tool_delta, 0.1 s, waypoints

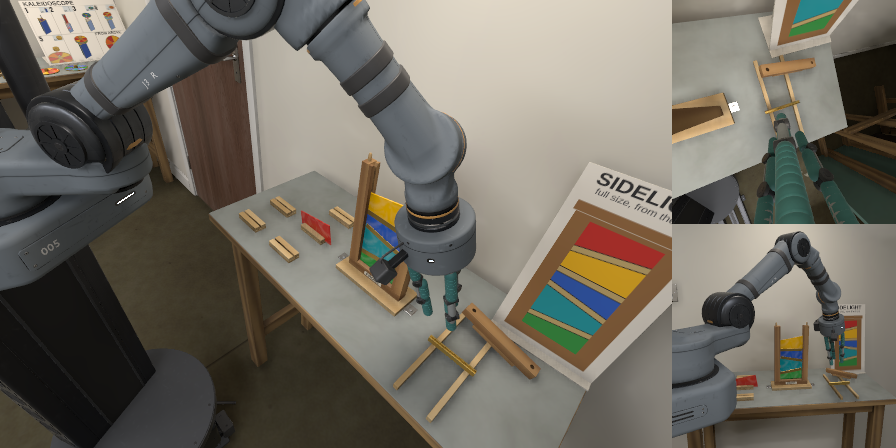R 206 447 340, 32 95 -1, 90 -31 -32, 36. Base. Camera 591, 4 63 77, 100 -7 0

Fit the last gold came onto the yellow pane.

R501510527502497498500 B500500500
